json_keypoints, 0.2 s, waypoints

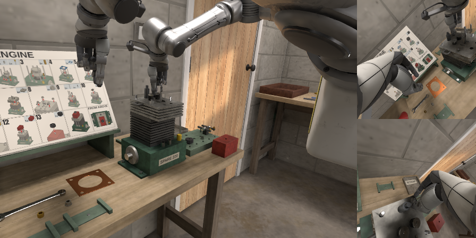R 697 -72 255, 0 0 -100, 65 -76 0, 5, tips 16 36 134, 17 67 135, 7 47 78, -11 43 69. L 595 214 332, 0 0 -100, -96 26 0, 11, tips 15 -31 134, 17 -70 135, 7 -47 80, -11 -43 71. Base. Camera 42 512 422, 64 -71 -29, -73 -68 6
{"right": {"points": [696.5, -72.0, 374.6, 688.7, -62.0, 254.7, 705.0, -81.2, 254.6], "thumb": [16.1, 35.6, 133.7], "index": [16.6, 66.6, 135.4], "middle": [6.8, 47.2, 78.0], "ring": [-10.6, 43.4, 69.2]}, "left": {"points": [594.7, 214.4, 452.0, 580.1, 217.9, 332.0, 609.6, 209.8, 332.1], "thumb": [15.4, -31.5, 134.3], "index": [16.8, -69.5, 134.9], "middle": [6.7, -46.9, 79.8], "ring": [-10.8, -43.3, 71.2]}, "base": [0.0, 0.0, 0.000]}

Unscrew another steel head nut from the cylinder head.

{"right": {"points": [696.0, -70.7, 374.7, 689.2, -63.2, 254.7, 703.0, -77.7, 254.7], "thumb": [16.1, 42.1, 132.2], "index": [17.6, 58.2, 132.9], "middle": [6.7, 47.2, 75.3], "ring": [-10.6, 43.3, 66.3]}, "left": {"points": [594.8, 215.5, 451.8, 580.3, 218.9, 331.7, 609.4, 210.9, 331.8], "thumb": [15.0, -31.4, 134.3], "index": [16.6, -69.1, 134.8], "middle": [6.7, -46.9, 80.1], "ring": [-10.8, -43.3, 71.3]}, "base": [0.0, -0.1, 0.000]}
